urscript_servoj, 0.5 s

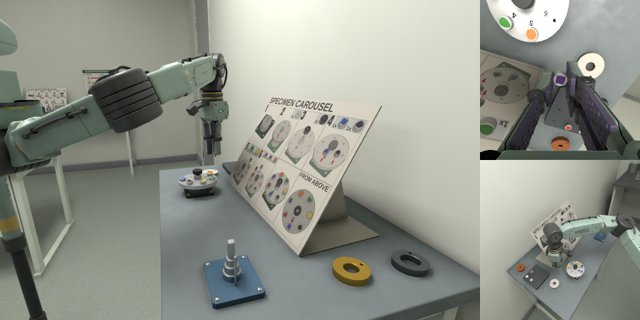R joints 43 107 -77 99 108 -100 38, 710 82 107, 1 0 -100, -37 93 0, 16. Torso joints 569. Base. Camera 548 -728 308, 28 92 -28, 96 -29 -1
servoj([0.7429, 1.8618, -1.3374, 1.7224, 1.8913, -1.7420, 0.6639])
rq_move(222)
set_torso([0.569])
set_base([0.000, 0.000, 0.0000])

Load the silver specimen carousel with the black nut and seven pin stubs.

servoj([0.9180, 1.8129, -1.3159, 1.9732, 1.8998, -1.7052, 0.7736])
rq_move(234)
set_base([0.000, 0.000, 0.0001])
